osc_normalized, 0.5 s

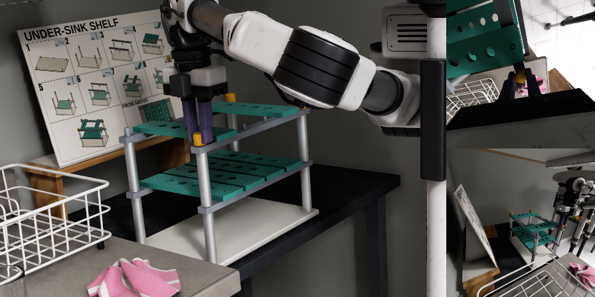R 533 218 1116, 0 0 -100, -100 0 0, 22. Base. Camera -320 1098 1406, 65 -72 -25, -75 -65 -9

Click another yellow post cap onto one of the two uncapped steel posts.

[0.000, -0.001, -0.073, 0.000, 0.000, 0.000, 1.00, 0.000, 0.000, 0.000]
